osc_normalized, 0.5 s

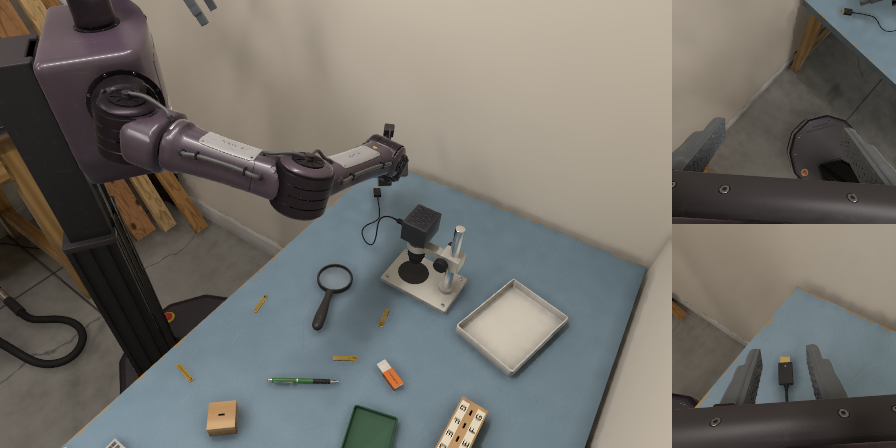R 619 -55 92, 24 71 -66, 95 -31 0, 42. L 280 321 424, 40 -18 -90, -32 -95 4, 110. Base. Camera 170 -965 859, 24 68 -69, 94 -34 -1

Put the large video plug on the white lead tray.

[0.003, 0.065, -0.363, 0.002, 0.008, -0.022, 0.29, 0.001, 0.000, 0.000, 0.000, 0.000, 0.000, -1.00, 0.000, 0.000, 0.000]
